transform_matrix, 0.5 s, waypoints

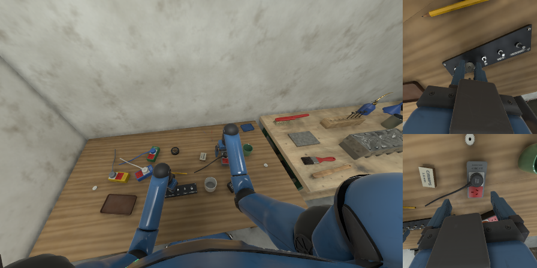R 546 -224 112, 4 0 -100, 0 -100 0, 94. L 400 121 47, 0 -1 -100, -57 -83 1, 25. Base. Camera 106 -13 831, 65 -10 -75, -15 -99 0
right matrix: 0.999 0.000 0.040 0.546 0.000 -1.000 0.002 -0.224 0.040 -0.002 -0.999 0.112; gripper: 0.094
left matrix: 0.825 -0.565 0.002 0.400 -0.565 -0.825 -0.008 0.121 0.007 0.005 -1.000 0.047; gripper: 0.025
base: 0.000 0.000 0.000

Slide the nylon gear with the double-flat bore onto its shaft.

right matrix: 0.999 0.000 0.039 0.546 0.000 -1.000 0.001 -0.223 0.039 -0.001 -0.999 0.111
left matrix: 0.863 -0.505 -0.002 0.399 -0.505 -0.863 -0.001 0.123 -0.001 0.002 -1.000 0.039; gripper: 0.000
